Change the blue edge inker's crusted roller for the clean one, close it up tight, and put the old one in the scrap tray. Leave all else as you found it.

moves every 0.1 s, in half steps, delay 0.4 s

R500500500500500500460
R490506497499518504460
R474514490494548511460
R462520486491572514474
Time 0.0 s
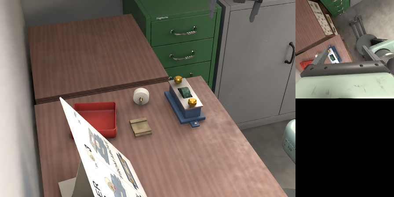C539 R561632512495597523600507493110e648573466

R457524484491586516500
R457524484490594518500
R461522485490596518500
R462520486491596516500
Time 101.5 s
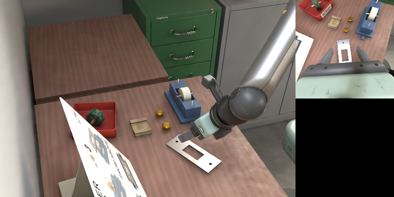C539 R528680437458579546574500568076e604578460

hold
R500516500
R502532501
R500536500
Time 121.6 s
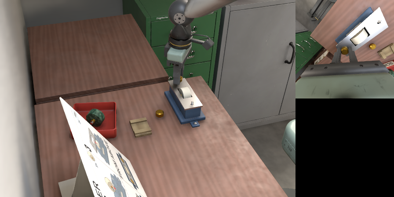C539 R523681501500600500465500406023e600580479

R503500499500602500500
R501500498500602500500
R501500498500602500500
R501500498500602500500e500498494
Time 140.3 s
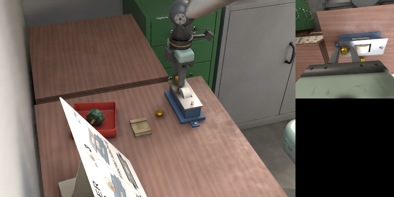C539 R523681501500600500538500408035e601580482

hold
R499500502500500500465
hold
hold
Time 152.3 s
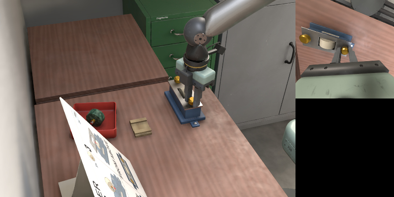C539 R531681472500600500556500417023e609576473

R502504501500602500500
R502504501500604500500
R500504500500604500500
R500504500500604500500
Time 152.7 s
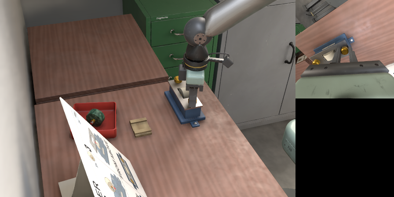C539 R531681472500600500490500400023e610576472

R501504498500604500500
R501504498500604500500
R501504498500604500500
R500504500500604500500
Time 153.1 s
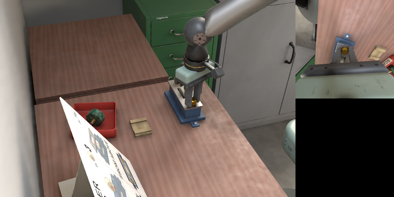C539 R532681472500600500417500444023e609576470

R500504500500602500500
R500504500500604500500
R500504500500604500500
R500504500500596500500
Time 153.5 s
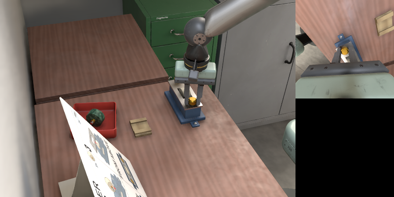C539 R532681472500600500402500520023e609576468

R500504500500560500500
R500504500500522500500
hold
hold
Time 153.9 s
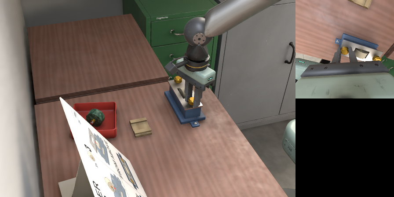C539 R532681472500600500444500583023e609576467

R500504500500500500512
hold
hold
hold
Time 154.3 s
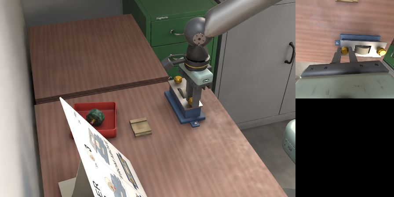C539 R532681472500600500459500591023e609576466

R498498499500494500500
R498498499500456500500
R500500500500418500500e501500511
R502500501500402500500
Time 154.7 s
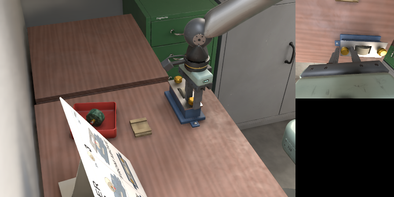C539 R532681472500600500459500591035e609576466

R500500500500398500500
R500500500500398500500
R500500500500398500500
R500500500500398500500
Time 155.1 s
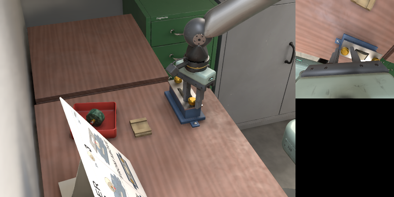C539 R532681472500600500425500567035e609576467

R500500500500398500500
R500500500500398500500
R500500500500398500500
R500500500500398500500
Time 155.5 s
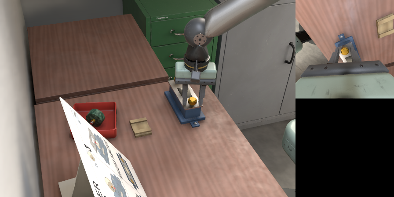C539 R532681472500600500400500494035e609576468

R500500500500398500500
R500500500501398498500e500502515
R500500500501398498500
R500498500500398500500
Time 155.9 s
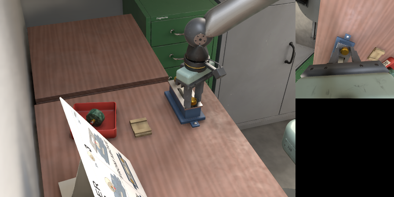C539 R532681472500600500434500425035e610576470

R501498498500398500500
R500500500500398500500
R499502502500398500500
R500500500500398500500
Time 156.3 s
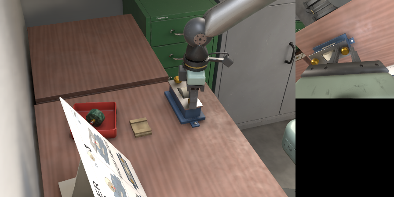C539 R532681472500600500506500400035e609576472

R500500500500398500500
R500500500500398500500
R500500500500398500500
R500500500500398500500
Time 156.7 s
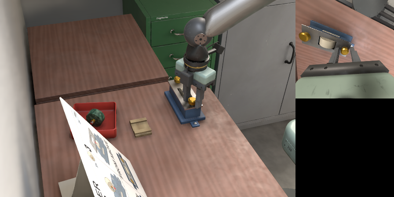C539 R532681472500600500575500434035e610576473

R500500500500398500500e501500517
R500500500500398500500
R502500501500398500500
R500500500500398500500
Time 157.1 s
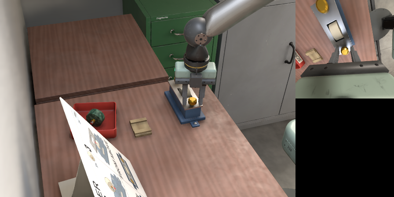C539 R532681472500600500600500496035e610576475

R500500500500406500500
R500500500500442500500
hold
R500500500500498500500
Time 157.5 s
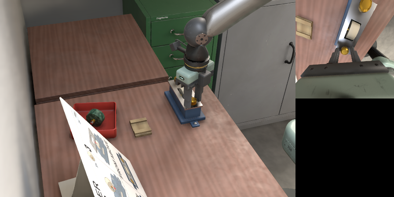C539 R532681472500600500573500568035e610577478

hold
R500500500500500500465
hold
hold
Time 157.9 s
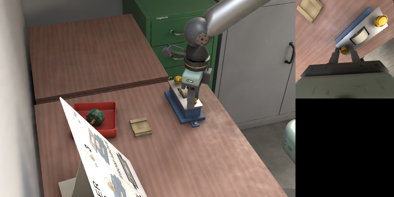C539 R532681472500600500536500593035e610577480

hold
R500500500500524500500
R500500500500566500500
R500500500500592500500
R500500500500600500500
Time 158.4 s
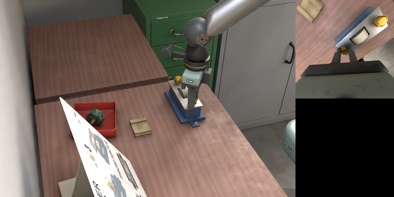C539 R532681472500600500536500593023e610577480

R500500500500602500500
R500500500500602500500
R500500500500602500500
R502500501500602500500
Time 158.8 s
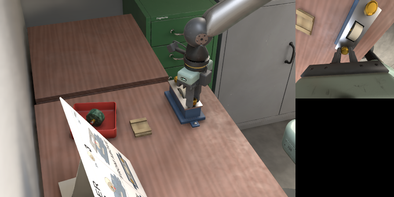C539 R532681472500600500571500570023e610577478

R502500501500602500500
R502500501500602500500
R502500501500602500500
R502500501500602500500e503500499
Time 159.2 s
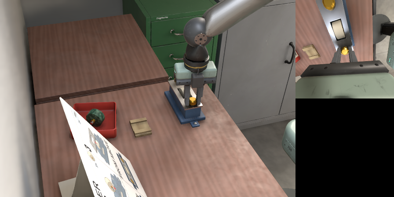C539 R532681472500600500600500500023e609576475

R502500501500602500500
R502500501500602500500
R502500501500602500500
R503500499500602500500
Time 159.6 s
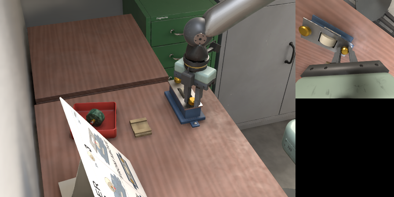C539 R531681472500600500571500429023e609576473

R503500499501604498500
R503500499501602498500
R503500499500602500500
R503500499500602500500
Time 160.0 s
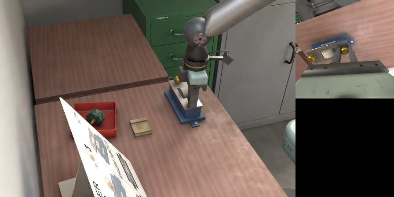C539 R531681472500600500500500400023e610576472

R503500499500602500500
R503500499500602500500
R503500499500602500500
R501500498500602500500
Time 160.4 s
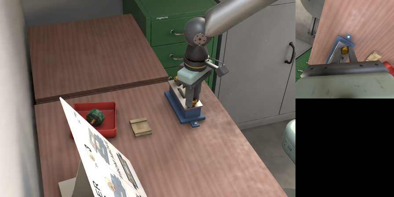C539 R531681472500600500436500423023e610576470

R501500498500602500500
R501500498500602500500
R501500498500602500500
R501500498500602500500
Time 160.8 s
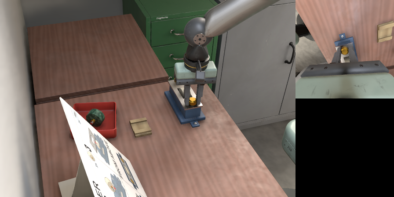C539 R532681472500600500400500491023e610576468

R501500498500578500500e501500503
R501500498500536500500
hold
hold
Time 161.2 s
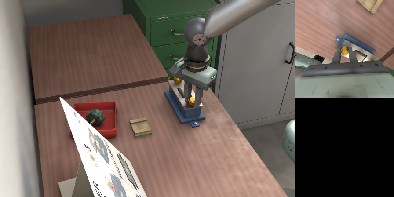C539 R532681472500600500430500571023e609576467

R501500498500500500512
hold
hold
hold
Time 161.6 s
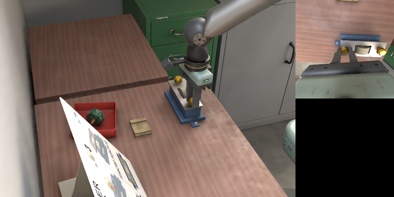C539 R532681472500600500459500591023e609576467

R499500502500492500500
R499500502500456500500
R500500500500418500500
R500500500500402500500
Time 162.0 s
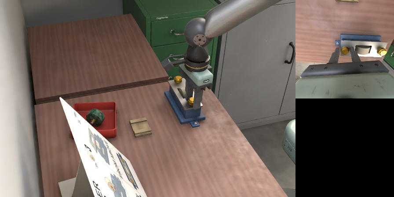C539 R532681472500600500459500591035e609576467

R500500500500398500500
R500500500500398500500
R500500500498398499500
R500500500500398500500
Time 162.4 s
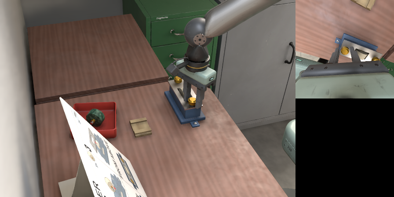C539 R532681472500600500425500566035e609576467

R500500500500398500500
R500500500500398500500
R500500500500398500500
R500500500500398500500
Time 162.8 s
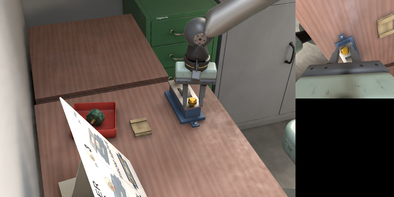C539 R532681472500600500400500494035e610576468

R500500500500398500500
R500500500500398500500e500500515
R500500500500398500500
R499500502500398500500
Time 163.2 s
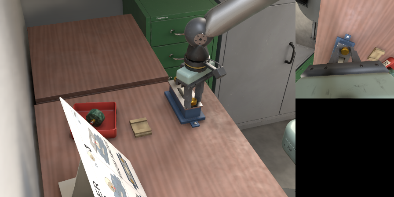C539 R532681472500600500433500425035e610576470

R499500497502398501500
R500500500502398501500
R500500500500398500500
R500500500500398500500
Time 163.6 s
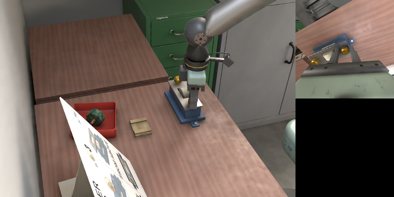C539 R532681472500600500506500400035e610576472

R500500500500398500500
R500500500500398500500
R500500500500398500500
R500500500500398500500
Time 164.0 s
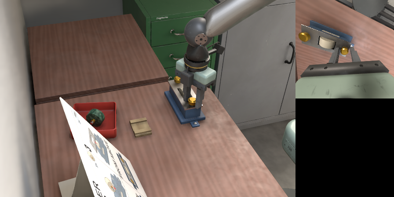C539 R532681472500600500568500427035e610576473

R500500500500398500500e501502517
R500500500500398500500
R502500501500398500500
R500500500500398500500
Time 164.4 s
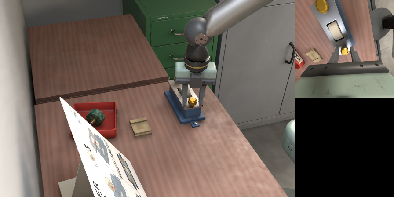C539 R532681472500600500600500506035e610576475

R500500500500406500500
R500500500500442500500
R500500500500480500500
hold
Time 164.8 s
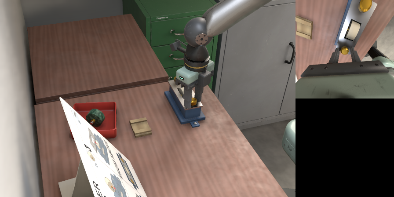C539 R532681472500600500566500575035e610577478

hold
R500500500499500502465
hold
hold
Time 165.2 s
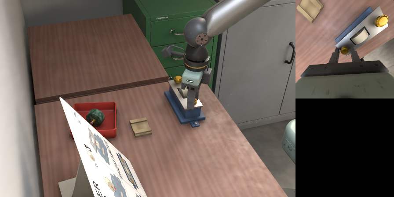C539 R532681472500600500535500594035e610577480

hold
R500500500500508500500
R500500500500544500500
R500500500500582500500
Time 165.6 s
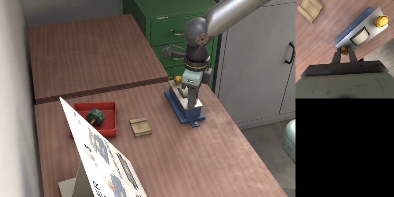C539 R532681472500600500535500594023e610577480

R500500500501600498500
R500500500501602498500
R500500500500602500500
R500500500500602500500
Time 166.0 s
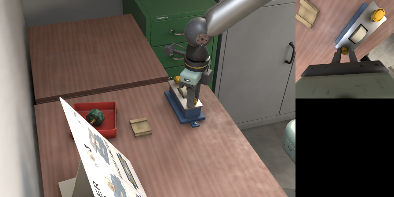C539 R532681472500600500549501587023e610577479

R502500501500602500500
R502500501500602500500
R502500501500602500500
R502500501500602500500
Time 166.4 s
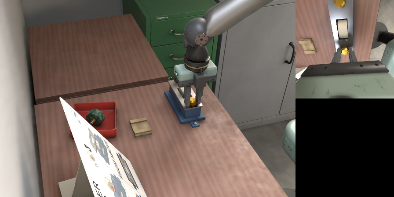C539 R532681472500600500596500528023e610576476

R502500501500602500500
R502500501500602500500
R502500501500602500500e500500500
R502500501500602500500
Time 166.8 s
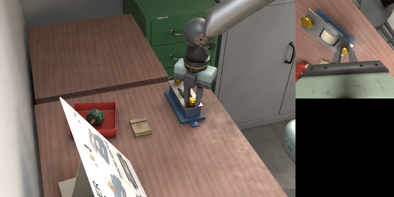C539 R532681472500600500588500452023e610576473

R502500501500602500500
R503500499500602500500
R503500499500602500500
R503500499500602500500
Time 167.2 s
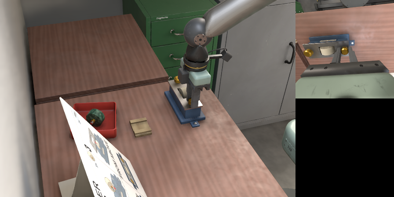C539 R531681472500600500519500402023e609576472

R503500499500602500500
R503500499500602500500
R503500499500602500500
R503500499500602500500
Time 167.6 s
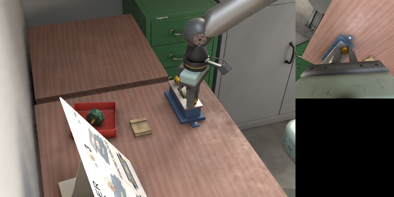C539 R531681472500600500444500417023e609576471

R503500499500602500500
R501500498500602500500
R501500498500602500500
R501500498500602500500
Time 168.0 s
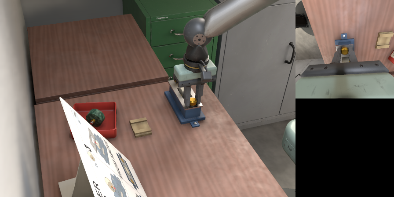C539 R532681472500600500404500471023e609576469

R501500498500602500500
R501500498500596500500
R501500498500558500500
R501500498500520500500
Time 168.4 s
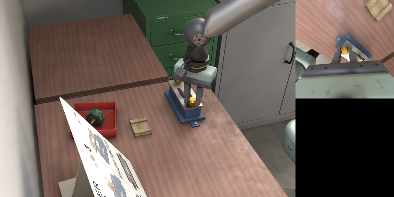C539 R532681472500600500417500556023e609576467

hold
hold
R501500498500498500512
hold
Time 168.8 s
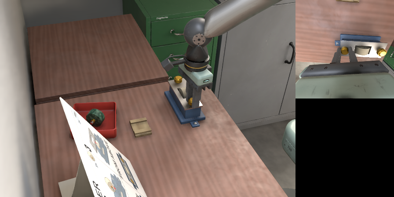C539 R532681472500600500459500591023e609576466

hold
hold
R499500502500492500500
R499500502500456500500e501500511
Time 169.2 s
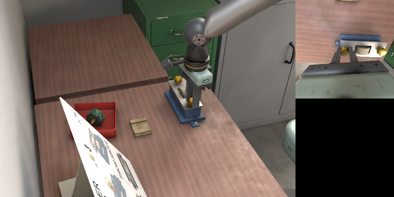C539 R532681472500600500460500592025e609576466

R500500500500418500500
R500500500500402500500
R501500498500398500500
R499500502500398500500
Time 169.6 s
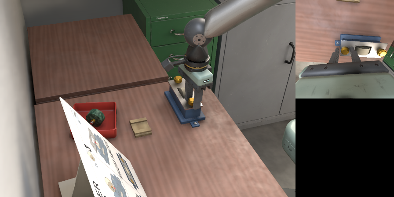C539 R532681472500600500453500588035e609576466

R500500500500398500500
R500500500500398500500
R500500500500398500500
R500500500500398500500
